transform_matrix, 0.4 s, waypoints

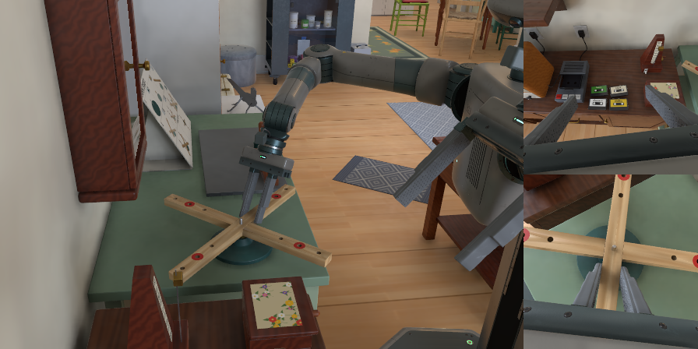R 617 -54 67, 25 40 -88, 86 -51 0, 34. L 360 499 408, 65 20 -73, 31 -95 2, 128. Base. Camera 555 1034 743, 3 -89 -46, -100 -4 1
right matrix: 0.452 0.857 0.246 0.617 0.757 -0.515 0.403 -0.054 0.472 0.004 -0.882 0.067; gripper: 0.034
left matrix: 0.691 0.314 0.651 0.360 0.246 -0.949 0.197 0.499 0.680 0.024 -0.733 0.408; gripper: 0.128
base: 0.000 0.000 0.000

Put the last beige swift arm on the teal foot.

right matrix: 0.453 0.857 0.246 0.617 0.756 -0.515 0.403 -0.054 0.472 0.003 -0.882 0.066; gripper: 0.052
left matrix: 0.690 0.314 0.652 0.360 0.245 -0.949 0.198 0.499 0.681 0.023 -0.732 0.408
